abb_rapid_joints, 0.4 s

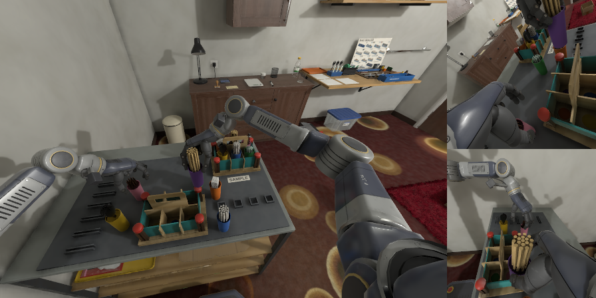R joints 24 84 -78 70 118 -72 -13, 485 23 241, -46 21 -86, 42 91 -1, 42, tips 15 18 124, 24 74 126, 7 75 125, -10 43 56, -22 42 51. L joints 65 75 -82 89 94 -64 -24, 518 250 157, -5 -8 -100, -72 69 -2, 62, tips 15 -9 124, 24 -86 125, 6 -86 125, -10 -40 66, -21 -39 60. Torso joints 599. Base. Camera 117 -13 647, 73 -12 -67, -16 -99 0
T_ROB_R: MoveAbsJ [24.2,84.2,-78.2,70.2,118.2,-72.3,-12.8], vmax, fine, tool0;
T_ROB_R: g_MoveTo 41.9;
T_ROB_R: Set_thumb [15.3,17.7,124.2];
T_ROB_R: Set_index [23.9,74.0,125.5];
T_ROB_R: Set_middle [6.6,75.1,124.8];
T_ROB_R: Set_ring [-9.9,43.3,55.6];
T_ROB_R: Set_little [-21.7,41.6,50.7];
T_ROB_L: MoveAbsJ [65.2,74.9,-82.2,88.5,94.2,-63.7,-24.2], vmax, fine, tool0;
T_ROB_L: g_MoveTo 62.0;
T_ROB_L: Set_thumb [15.2,-8.7,124.1];
T_ROB_L: Set_index [23.8,-85.7,125.1];
T_ROB_L: Set_middle [6.2,-85.6,125.0];
T_ROB_L: Set_ring [-9.6,-40.4,66.2];
T_ROB_L: Set_little [-21.4,-39.3,59.6];
Set_torso [598.7];
Set_base [0.0,0.0,0.0];

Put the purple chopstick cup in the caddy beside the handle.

T_ROB_R: MoveAbsJ [9.5,84.0,-79.4,61.6,117.0,-68.5,-12.9], vmax, fine, tool0;
T_ROB_R: g_MoveTo 27.1;
T_ROB_R: Set_thumb [15.4,29.7,122.2];
T_ROB_R: Set_index [23.5,67.2,124.6];
T_ROB_R: Set_middle [6.4,69.3,123.4];
T_ROB_R: Set_ring [-10.1,43.6,55.4];
T_ROB_R: Set_little [-21.3,41.6,50.7];
T_ROB_L: MoveAbsJ [55.3,76.6,-77.7,66.9,106.0,-77.3,-50.1], vmax, fine, tool0;
T_ROB_L: g_MoveTo 62.1;
T_ROB_L: Set_thumb [15.1,-9.0,124.2];
T_ROB_L: Set_index [23.8,-85.5,125.0];
T_ROB_L: Set_middle [6.2,-85.5,125.0];
T_ROB_L: Set_ring [-9.8,-39.7,66.8];
T_ROB_L: Set_little [-21.2,-39.4,59.6];
Set_base [0.0,-0.1,0.0];
